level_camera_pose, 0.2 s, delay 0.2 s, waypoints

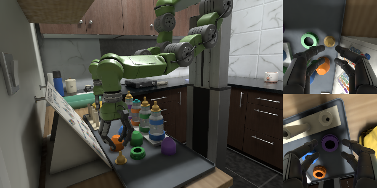R -264 301 979, 1 100 0, -21 0 98, 57, tips 18 -37 147, 18 36 146, -18 36 146, -18 -36 147. L -98 284 520, 0 100 0, -86 0 -52, 23, tips 18 20 146, 18 -20 147, -18 -20 147, -18 20 147. Base. Camera 354, -1 22 98, 100 5 0
R434575495501600500479500598057t500500500i500500500m500500500r500500500 L475571380500600500414500448023t500500500i500500500m500500500r500500500 B500500500

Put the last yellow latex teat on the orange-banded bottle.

R434575495501600500479500598058 L476577380500600500415500448020t500498500i500503500m500503500r500497500 B501500500
